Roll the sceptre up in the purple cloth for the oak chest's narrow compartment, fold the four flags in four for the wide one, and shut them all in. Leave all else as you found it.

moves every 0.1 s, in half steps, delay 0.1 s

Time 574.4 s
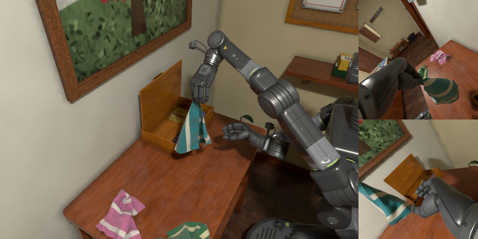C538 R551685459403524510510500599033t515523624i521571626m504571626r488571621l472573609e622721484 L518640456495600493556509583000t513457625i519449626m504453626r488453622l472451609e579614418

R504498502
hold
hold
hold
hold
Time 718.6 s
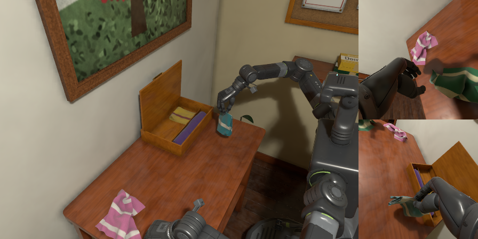C538 R559700518500600500403500478000t514536625i519551626m505550626r487547622l472549609e656658551 L488719359500600500588500453033t515478625i521429625m504429625r487429622l472427609e575681307

R496496528500528500500
R496496526500528500500
R496498526502528500500
R494498528502528500500
R492498532500528500500e494486494
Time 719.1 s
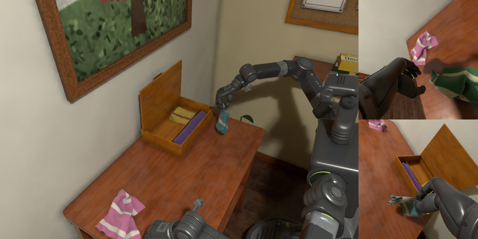C538 R558699525501600500400501503000t514536625i519551626m505550626r487547622l472549609e657656550 L488719359500600500588500453033t515478625i521429625m504429625r487429622l472427609e575681307

R488498533500528502500
R488498533500528502500
R488500533500528500500
R486500531500528500500
R490500525502522500500
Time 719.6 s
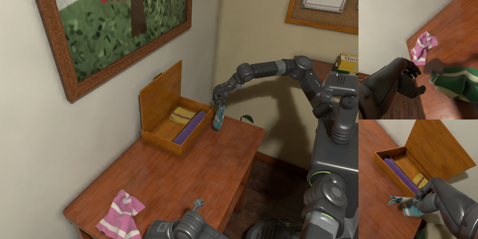C538 R554699534500600500404500529000t514536625i519551626m505550626r487547622l472549609e654654549 L488719359500600500588500453033t515478625i521429625m504429625r487429622l472427609e575681307

R493500520502516500500
hold
hold
hold
hold
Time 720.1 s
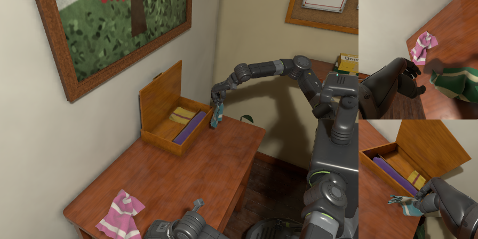C538 R552700537500600500407500538000t514536625i519551626m505550626r487547622l472549609e652653548 L488719359500600500588500453033t515478625i521429625m504429625r487429622l472427609e575681307

hold
hold
hold
hold
hold
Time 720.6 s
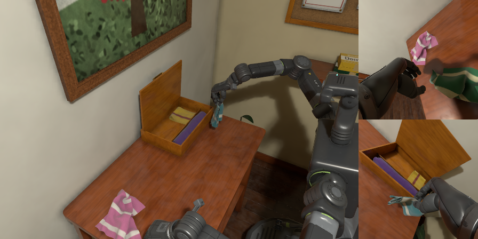C538 R552700537500600501407500538000t514536625i519551626m505550626r487547622l472549609e652653548 L488719359500600500588500453033t515478625i521429625m504429625r487429622l472427609e575681307

hold
hold
hold
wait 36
R494500506
R485502511
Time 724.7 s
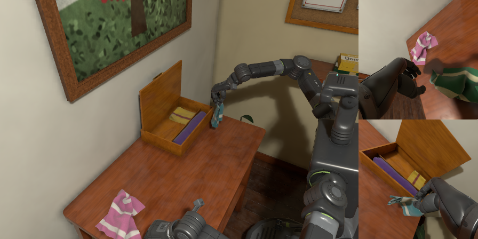C538 R552700537500600501407500538000t514536625i519551626m505550626r487547622l472549609e652653548 L488719359500600500588500453033t515478625i521429625m504429625r487429622l472427609e575681307

R473506516500500502500
R465508520e472504492
R463510522500500504500e469502490
R465510522502500504500
R465512522502500504500
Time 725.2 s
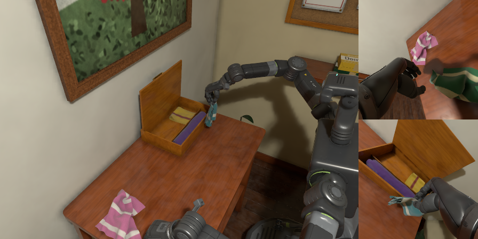C538 R543702542499600500407499537000t514536625i519551626m505550626r487547622l472549609e646654546 L488719359500600500588500453033t515478625i521429625m504429625r487429622l472427609e575681307

R465514522502500506500
R466518524502502506500
R466518524
R467518522502500504500
R467518520504500506500
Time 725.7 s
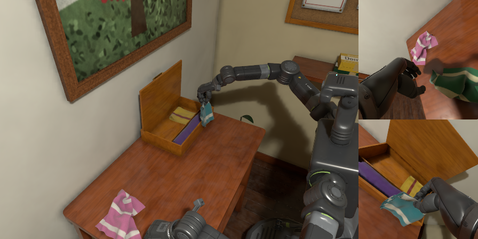C538 R533707548496600502408496538000t514536625i519551626m505550626r487547622l472549609e638658544 L488719359500600500588500453033t515478625i521429625m504429625r487429622l472427609e575681307

R467518522504502508500
R467520522504502508500
R469522522504502508500t504524491e473514488
R467520520504504508500
R469520520504504508500
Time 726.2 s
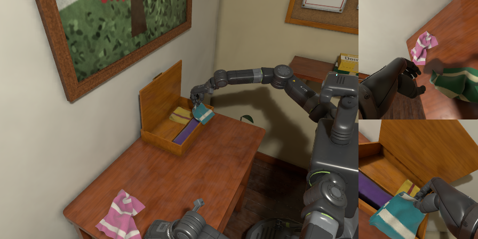C538 R523713553490599505409489539000t514536625i519551626m505550626r487547622l472549609e631663542 L488719359500600500588500453033t515478625i521429625m504429625r487429622l472427609e575681307

R469522520504502508500
R469524522503502510500
R469522520505504512500
R471524520507504514500
R473524518507504514500
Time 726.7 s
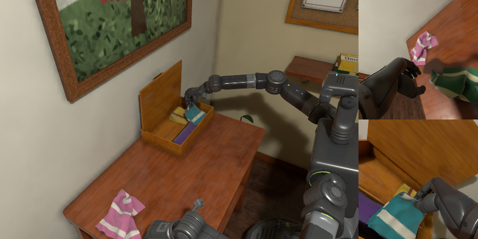C538 R514719558481598509411480541000t513536625i519551626m505551626r487547622l472549609e624669539 L488719359500600500588500453033t515478625i521429625m504429625r487429622l472427609e575681307

R479522515505504512500
R483514509504504508500
R494506506
R500500504502500502500
hold
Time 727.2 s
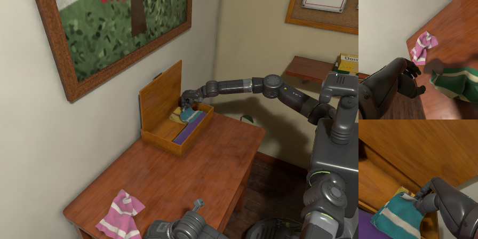C538 R509724562475596513414472542000t513536625i519551626m505551626r487547622l472549609e620674536 L488719359500600500588500453033t515478625i521429625m504429625r487429622l472427609e576681307

R504498500500500502500
hold
hold
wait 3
R504496502
hold
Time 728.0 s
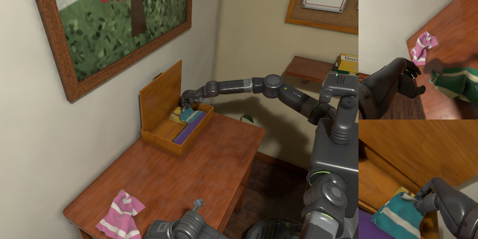C538 R509724562474596513414471542000t513536625i519551626m505551626r487547622l472549609e621674537 L488719359500600500588500453033t515478625i521429625m504429625r487429622l472427609e576681307

hold
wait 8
R498500504502502502500
R494504506502502504500
R488510507502502506500
R485512511504502508500
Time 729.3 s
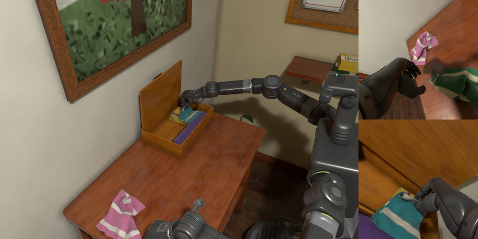C538 R508724563472595514415469543000t513536625i519551626m505551626r487547622l472549609e620674536 L488719359500600500588500453033t515478625i521429625m504429625r487429622l472427609e576681307

R483512513505504508500
R483512513505504510500e481512483
R483514509505502510500
R485514511505502510500
R485514511505502510500
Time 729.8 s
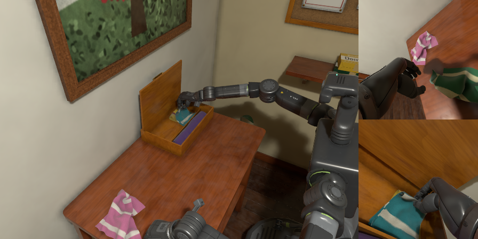C538 R502728566465592519419461543000t513536625i519551626m505551627r487547622l472549609e616678533 L488719359500600500588500453033t515478625i521429625m504429625r487429622l472427609e576681307

R485514511505500510500
R487512509504500508500
R492506505502500506500
R498502504502500504500
hold
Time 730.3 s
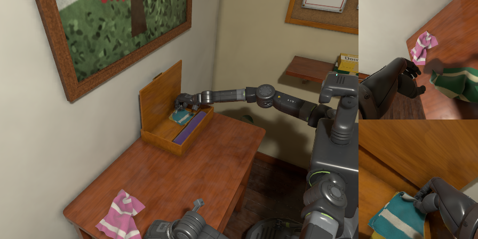C538 R498731568459589521422454542000t513536625i519551626m505551627r487547622l472549609e612684529 L488719359500600500588500453033t515478625i521429625m504429625r487429622l472427609e576681307

hold
hold
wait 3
R504500492
R505500486
hold
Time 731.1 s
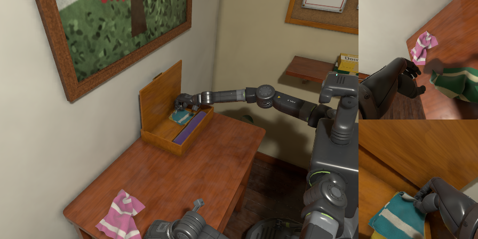C538 R498732568459588522422453542000t513536625i519551626m505551627r487547622l472549609e612684529 L488719359500600500588500453033t515478625i521429625m504429625r487429622l472427609e576681307

hold
hold
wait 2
R504500498
hold
hold
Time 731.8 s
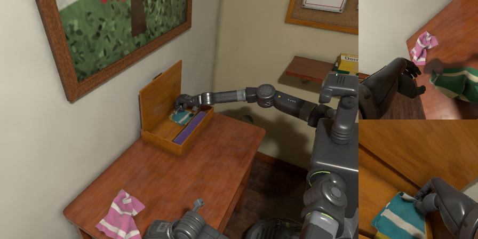C538 R498732566459588522422453542000t513536625i519551626m505551627r487547622l472549609e613684530 L488719359500600500588500453033t515478625i521429625m504429625r487429622l472427609e576681307

hold
hold
R502498500502500502500t503517494i501491497m500497497r500504500l500503500
R502498500504500506500t502505498i502502499m499505498r500511501l500508500
R502498500504500508500t502496500i501509500m499511500r500515501l500514500
R504496500504500508500t501495500i500512500m500510499r500511500
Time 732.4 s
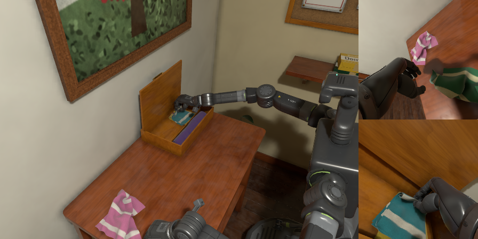C538 R498732566457587523423451541000t514537624i521552626m504553626r487551622l472552609e613684530 L488719359500600500588500453033t515478625i521429625m504429625r487429622l472427609e576681307

R504496500504500506500t501493501i500510500m500507500r501506499l501507500
R502496500502500506500t500497500i500504499m500502499l500503500
R502498500502500504500i500500499
R502498500i500499500m500499500l500501500
hold
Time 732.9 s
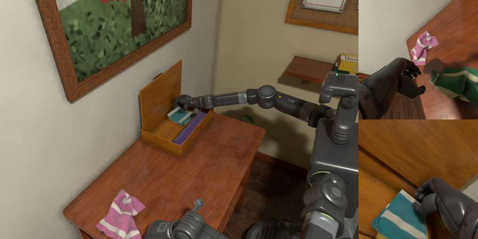C538 R498732566453584525426446540015t515532624i521562625m504562625r488562621l472564609e615687532 L488719359500600500588500453033t515478625i521429625m504429625r487429622l472427609e576681307

hold
hold
R502494500502500506500
R502490502505500510500
R502486504507500514500
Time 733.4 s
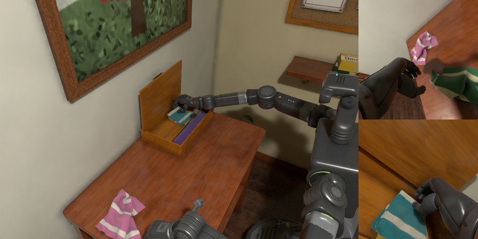C538 R498731566450583526427444539015t515532624i521562625m504562625r488562621l473564609e615687532 L488719359500600500588500453033t515478625i521429625m504429625r487429622l472427609e576681307

R502476502507500514500
R504464498
R506454496500500500500e504462508
R511452491496498494500
R515456485495498490500
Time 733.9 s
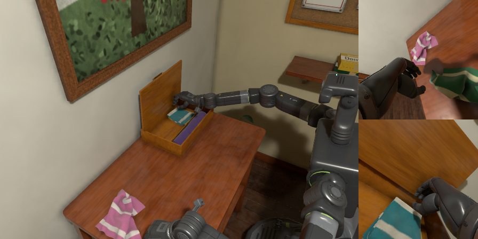C538 R498723566445579529431438537015t515532624i521562625m504561625r488562621l473564609e618687535 L488719359500600500588500453033t515478625i521429625m504429625r487429622l472427609e576681307

R521462479493496488500
R524466473493496486500
R524466473493496484500
R524466473493496484500
R524466473493496486500
